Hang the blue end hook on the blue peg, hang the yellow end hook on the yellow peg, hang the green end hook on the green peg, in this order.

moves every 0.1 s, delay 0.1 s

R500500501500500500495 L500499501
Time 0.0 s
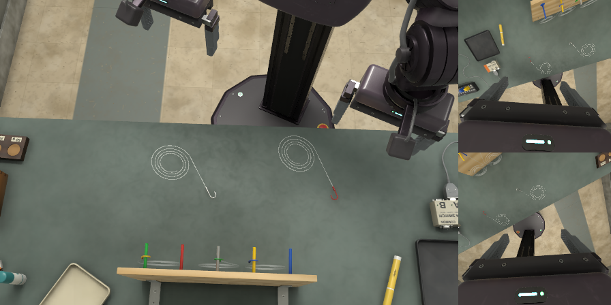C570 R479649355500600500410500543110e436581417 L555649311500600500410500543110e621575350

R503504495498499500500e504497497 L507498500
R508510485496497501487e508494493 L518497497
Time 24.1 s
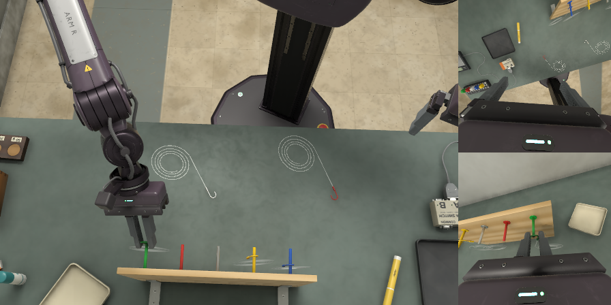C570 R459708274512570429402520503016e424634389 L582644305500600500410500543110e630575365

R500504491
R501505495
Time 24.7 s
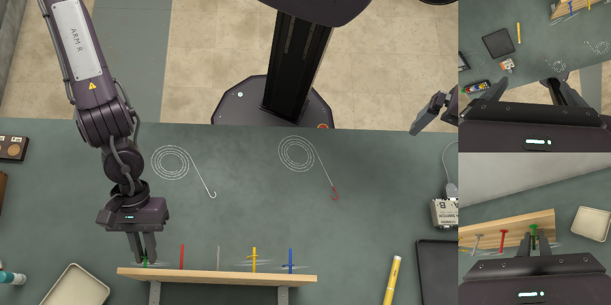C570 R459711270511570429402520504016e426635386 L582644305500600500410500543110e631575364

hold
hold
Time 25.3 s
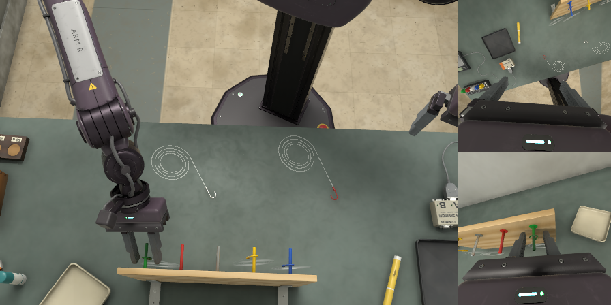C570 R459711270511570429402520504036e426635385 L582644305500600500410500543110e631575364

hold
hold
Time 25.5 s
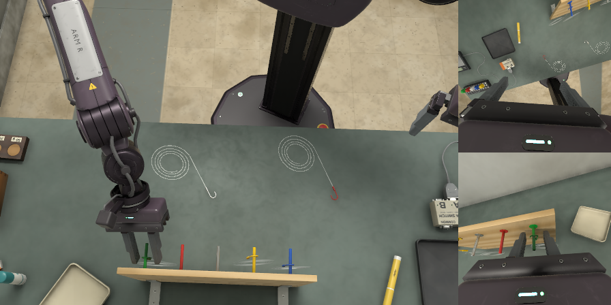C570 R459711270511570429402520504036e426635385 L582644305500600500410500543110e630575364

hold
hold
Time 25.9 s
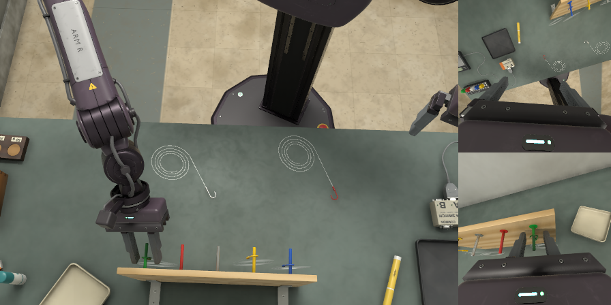C570 R459711270511570429402520504036e426635385 L582644305500600500410500543110e631575364

R499493511499500500505
R498486521499500500514
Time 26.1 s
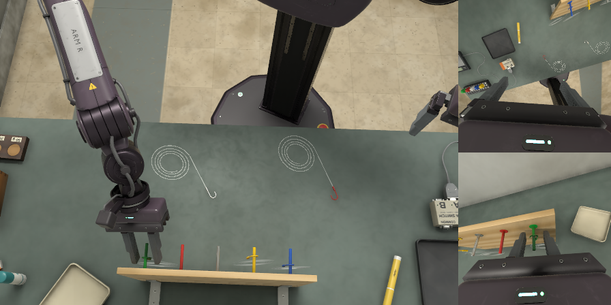C570 R459711270511570429402520504036e426635385 L582644305500600500410500543110e631575364

R498481528
R499479534500500500527e486489524
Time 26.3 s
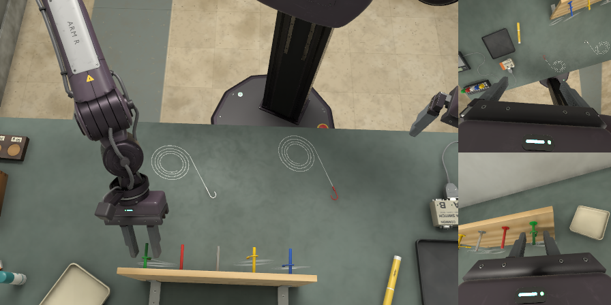C570 R458707275511569429402520503036e421632392 L582645305500600500410500543110e631575365

R501479538e486486529
R503482540501500500524
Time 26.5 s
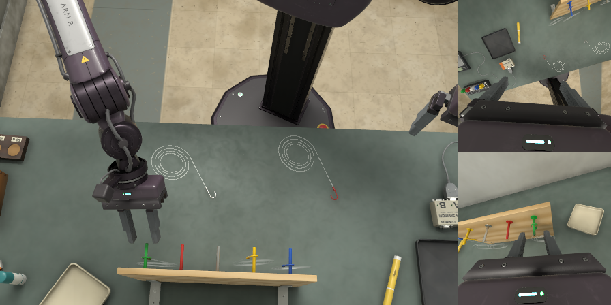C570 R458703281511569428402520504046e420631396 L582644305500600500410500543110e631575365

R504487534
R504491525
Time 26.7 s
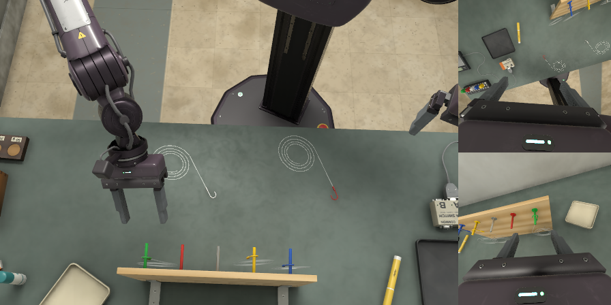C570 R459699291511569429402520504070e416628406 L582644305500600500410500543110e631575364

R503495514
hold
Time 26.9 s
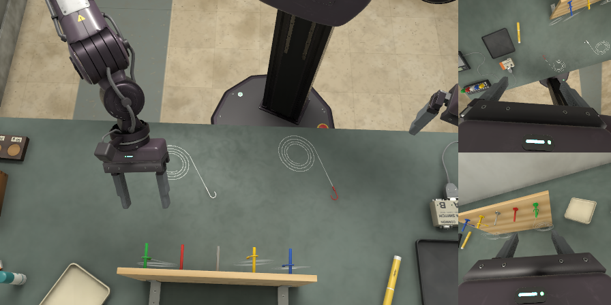C570 R460697295511569429402520504070e415628407 L582644305500600500410500543110e631575364

hold
hold
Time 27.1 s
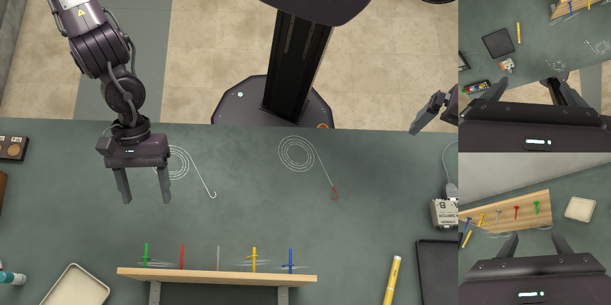C570 R460697296511569429402520504070e415628408 L582644305500600500410500543110e630575364

hold
hold
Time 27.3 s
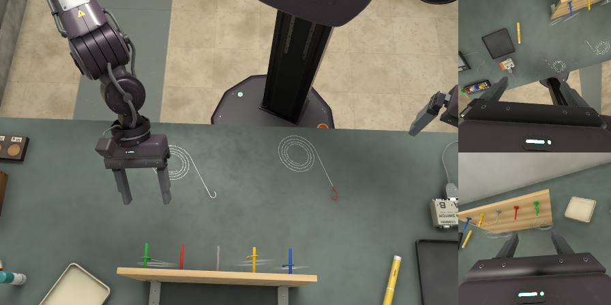C570 R460697296511570429402520504070e415628408 L582644305500600500410500543110e631575364

hold
hold
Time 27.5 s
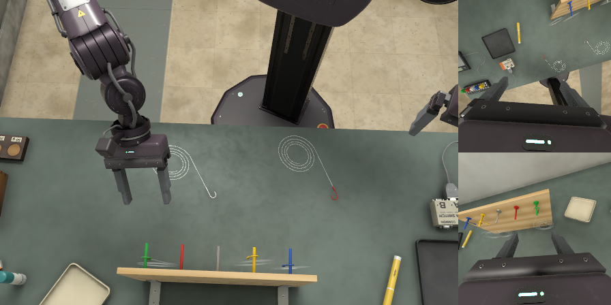C570 R460697296511570429402520504070e415628408 L582644305500600500410500543110e631575364

hold
hold
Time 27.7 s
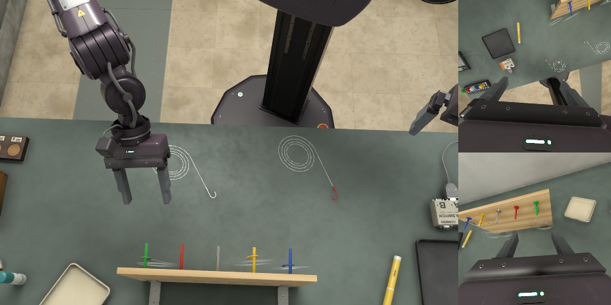C570 R460697296511570429402520504070e415628408 L582644305500600500410500543110e631575364

hold
hold
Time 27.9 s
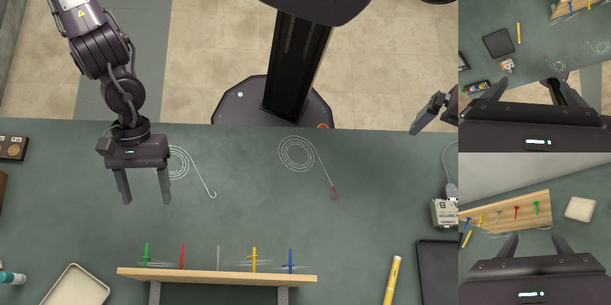C570 R460697296511570429402520504070e415628408 L582644305500600500410500543110e631575364

hold
hold
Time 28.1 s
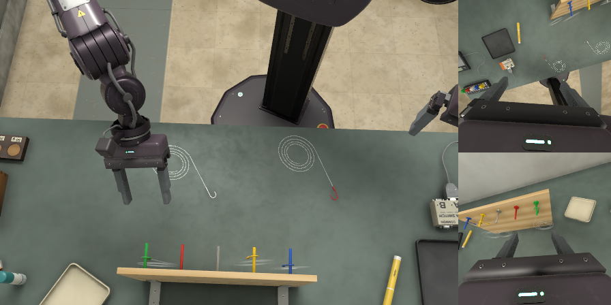C570 R460697296511570429402520504070e415628408 L582644305500600500410500543110e631575364

hold
hold
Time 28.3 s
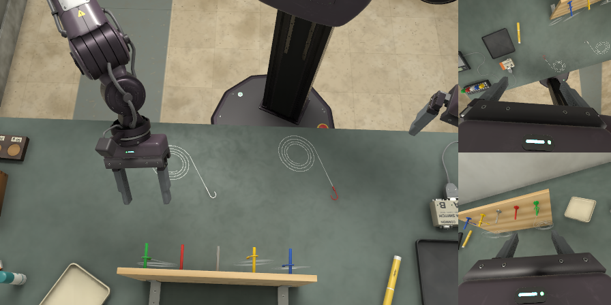C570 R460697296511570429402520504070e415628408 L582644305500600500410500543110e631575364

done
